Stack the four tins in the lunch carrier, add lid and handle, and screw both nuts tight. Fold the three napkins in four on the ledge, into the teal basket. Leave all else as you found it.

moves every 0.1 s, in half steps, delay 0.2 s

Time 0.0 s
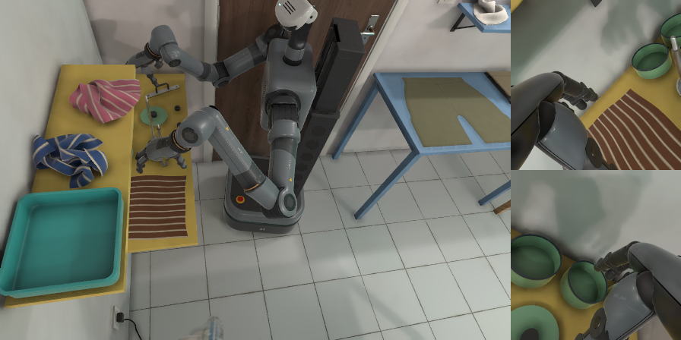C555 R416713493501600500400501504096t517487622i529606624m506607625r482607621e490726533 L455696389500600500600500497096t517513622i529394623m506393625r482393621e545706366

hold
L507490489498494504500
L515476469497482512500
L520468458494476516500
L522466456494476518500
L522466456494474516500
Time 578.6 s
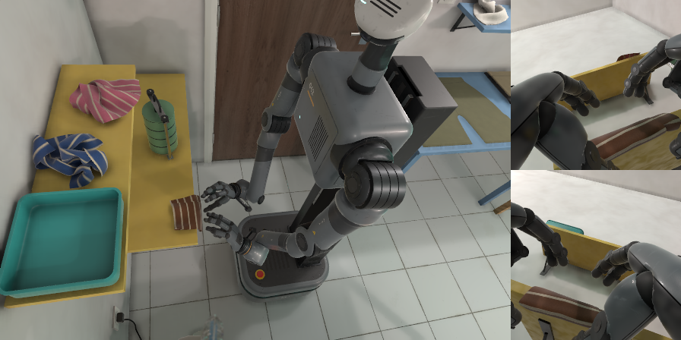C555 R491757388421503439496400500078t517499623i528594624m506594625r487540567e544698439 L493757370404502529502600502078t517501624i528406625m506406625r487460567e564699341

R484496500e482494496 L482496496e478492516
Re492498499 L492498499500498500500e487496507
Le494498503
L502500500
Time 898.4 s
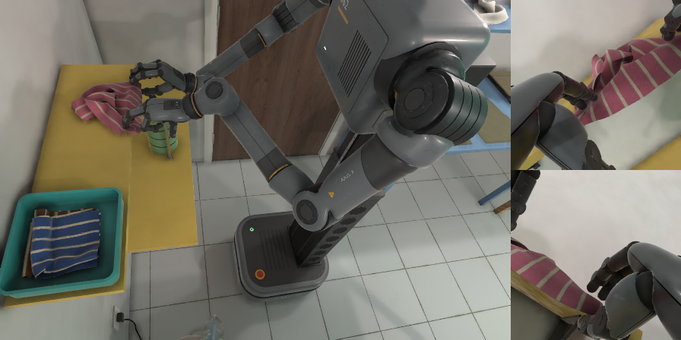C555 R435659431407526474475403493028t517523624i525568625m506568625r487540567e543626493 L451660393458591495590542510096t516513622i529394623m506393624r487460567e552638329

R506496501t500505500i499494500m500495500
R504494500t500505500i499494500m500495500
R504494500t500506500i499494500m500495500
R504496500t500506500i499493500m500495500
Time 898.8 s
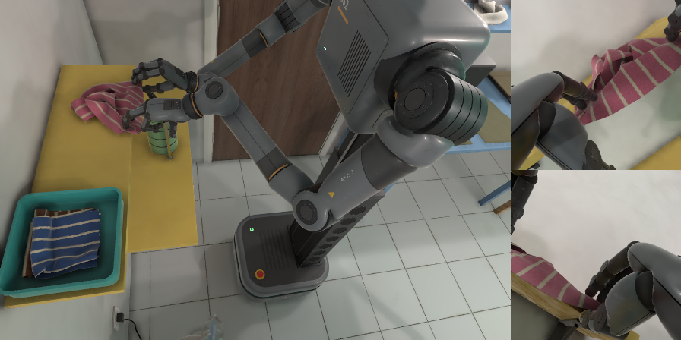C555 R437658431407526474475403493015t517529624i525560625m506562625r487540567e545626493 L451660393458591495590542510096t516513622i529394623m506393624r487460567e552638329

R504496500t500506500i499493500m500495500
Rt500506500i499493499m500495500
R500498500t500506500i499494499m500495500 Lm500502501
Rt500506500m500494500
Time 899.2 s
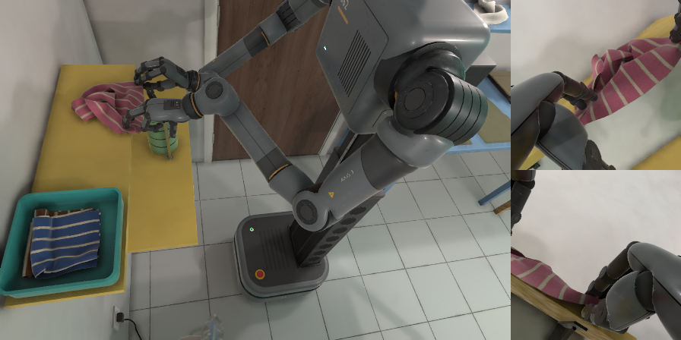C555 R437657431407526474475403493002t517536624i524553625m506555625r487540567e546626494 L451660393458591495590542510096t516513622i529394623m506393624r487460567e552638329

R500500500t500508499m500494500
Rt501510497i499494498m500496498
Rt503522492i499487495m500491494r500500498 Lm500503501
Rt504532486i498481492m500486491r500500497
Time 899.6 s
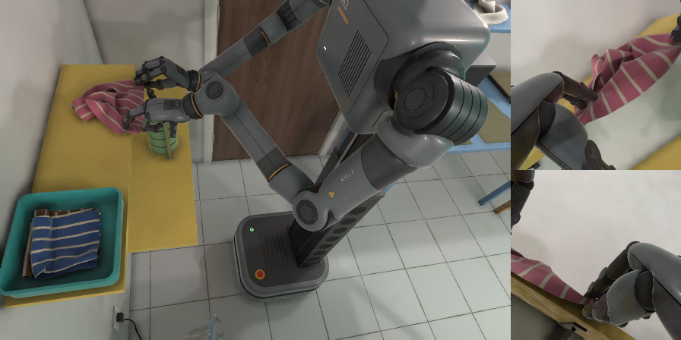C555 R438657431407526474475403493000t516538625i524552625m506551626r487540567e546626494 L451660393458591495590542510096t516513622i529394623m506393624r487460567e552638329

Rt505534484i498480491m500485491r500500497
Rr500500497
Rr500500497
Rr500500497
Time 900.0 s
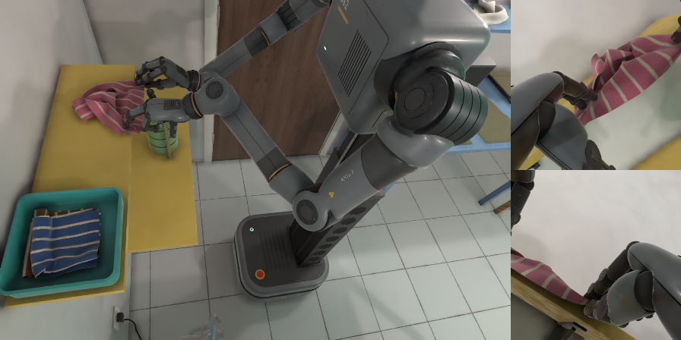C555 R438657431407526474475403493000t515539624i524551625m506550625r487540564e546626494 L451660393458591495590542510096t516513622i529394623m506393625r487460567e552638329

Rr500500497
Rr500500497
hold
Rr500501498
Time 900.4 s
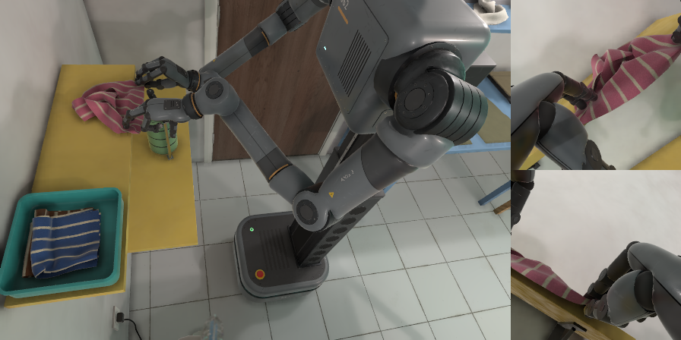C555 R438657431407526474475403493000t515539624i524551625m506550625r487540559e546626494 L451660393458591495590542510096t516513622i529394623m506393625r487460567e552638329

R498500500
Rr500501499
Rr500501499
Rr500501499
Rr500501499
hold
Rr500501500
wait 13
L500494496t500489502i500504501m500506500e493496493
L500482496t500484502i499510501m500511500e489494489
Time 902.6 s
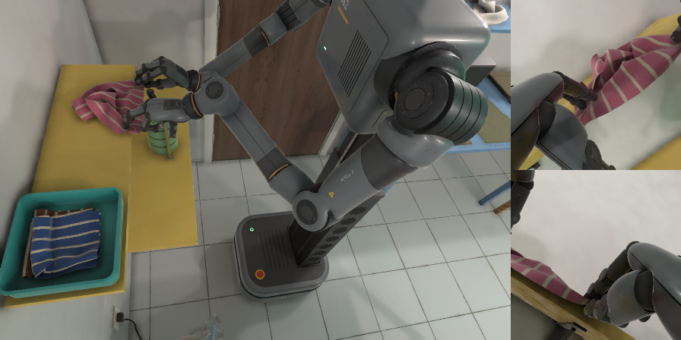C555 R438657431407526474475403493000t515539624i524551625m506550625r486543556e546626494 L451660393458591495590542510096t516513622i529394623m506393625r487460567e552638329

L500476496500500500500t500484501i499511501m500512500e491494491
L502474496500500504500t500490500i499512500m500512500
L511480487499502510500t500496500i500505500m500506500
L520490478498504516500i500504500m500505500
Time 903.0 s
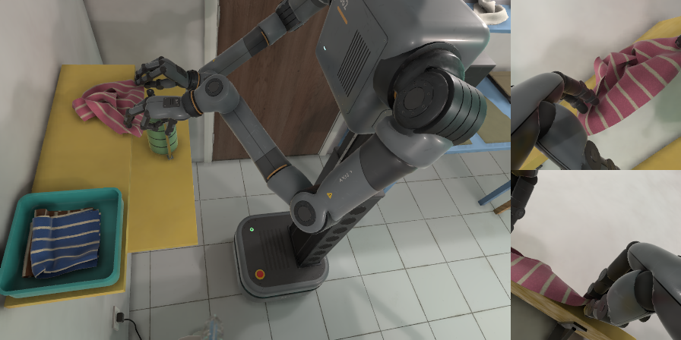C555 R437657431407526474475403493000t515539624i524551625m506550625r486543556e546626494 L451657392459591495590542510075t517496624i528405625m506404625r487460567e550637327

R500500498 L523498470498506520500i500504500m500504500
L523498470500506522500
L521498470500506520500i500502500
L519500472498506520500
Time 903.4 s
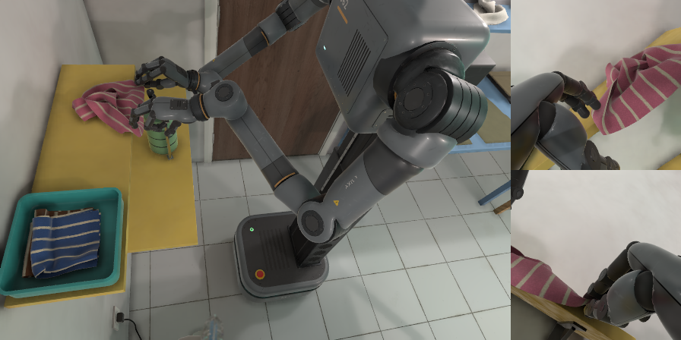C555 R437657431407526474475403493000t515539624i524551625m506550625r486543556e546626494 L455654387448585495585553507066t517494624i527412625m506412625r487460567e557638319

L513504475498506524500
L504508478499506526500
L500512480501506526500e506488464
L498512480501506526500
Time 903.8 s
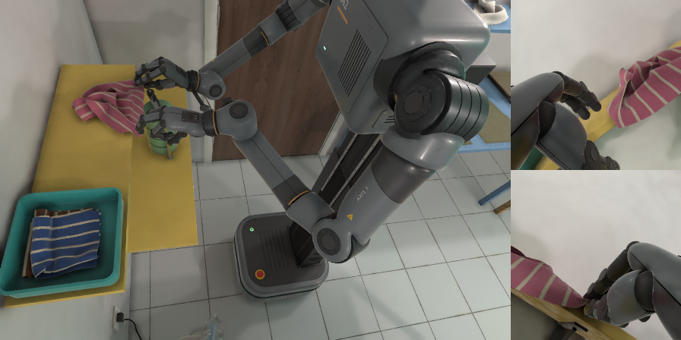C555 R437657431407526474475403493000t515539624i524551625m506550625r486543556e546626494 L458654382436577497577564503065t517494624i527413625m506413625r487460567e561637312

L496512478499506526500
L498512480500506524500
L499508488500504516500
hold
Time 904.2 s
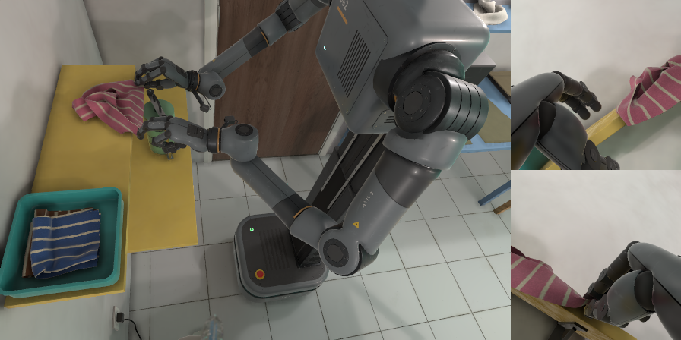C555 R437657431407526474475403493000t515539624i524551625m506550625r486543556e546626494 L457656377421561500561579499065t517494624i527413625m506413625r487460567e562634305

hold
hold
L489492507499504494500
L477486514499506488500
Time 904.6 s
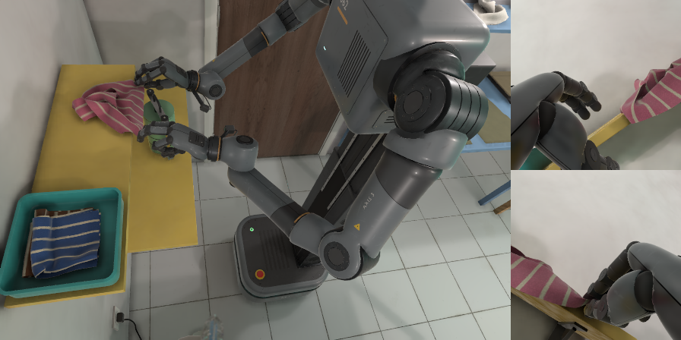C555 R437657431407526474475403493000t515539624i524551625m506550625r486543556e546626494 L457657376418557502557582499065t517494624i527413625m506413625r487460567e562633304

L472484517500508484500
L474486518500508484500
L472482517499508486500
L472482517497506486500
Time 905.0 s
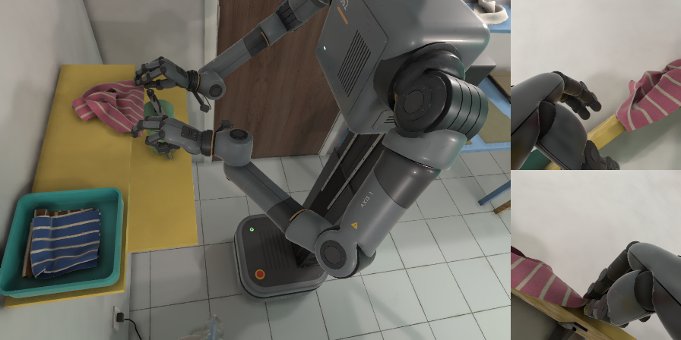C555 R437657431407526474475403493000t515539624i524551625m506550625r486543556e546626494 L453655379424565505564576496065t517494624i527413625m506413625r487460567e558633305

L474484516498506484500
L474486516500508484500
L476494518499508486500
L478502520497506490500
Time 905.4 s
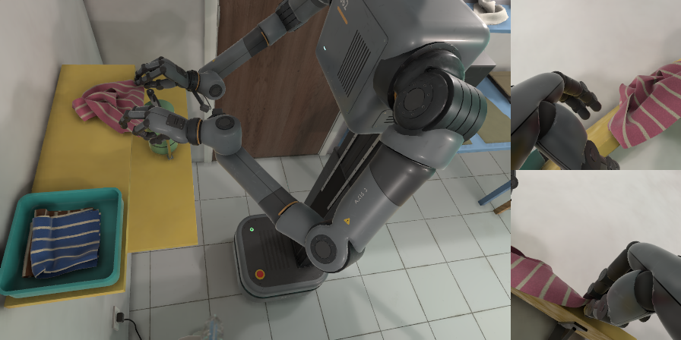C555 R437657431407526474475403493000t515539624i524551625m506550625r486543556e546626494 L447652383432573508572568491065t517494624i527413625m506413625r487460567e553632307

L480506520497506490500
L480508518499506490500
L478508518499506490500e469486509
L480508518499506490500
